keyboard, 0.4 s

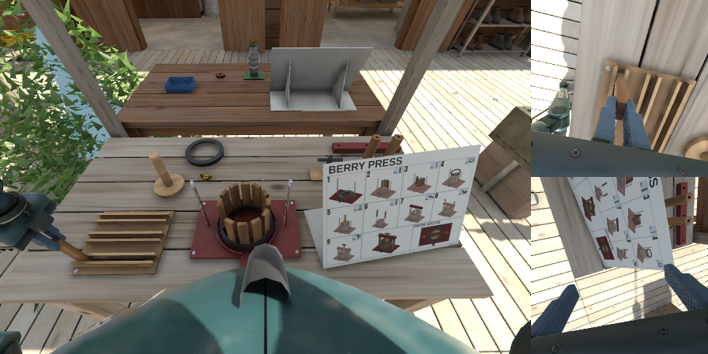R 459 235 230, -1 94 35, -7 -35 93, 110. L -501 494 231, -1 100 0, -1 0 100, 11. Base. Head 0 49. Camera 628, 0 75 66, 100 0 0

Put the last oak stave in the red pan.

L> d3 r30 x11
